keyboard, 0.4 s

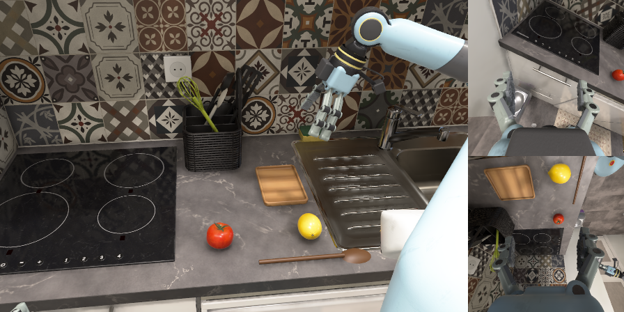R 173 422 764, -40 92 -1, 8 2 -100, 104. L -375 545 340, -25 55 80, 88 -21 42, 104. Camera 718, 0 56 83, 100 -1 0

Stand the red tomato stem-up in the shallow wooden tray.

R> a27 f16 s14 k15 e23 j3
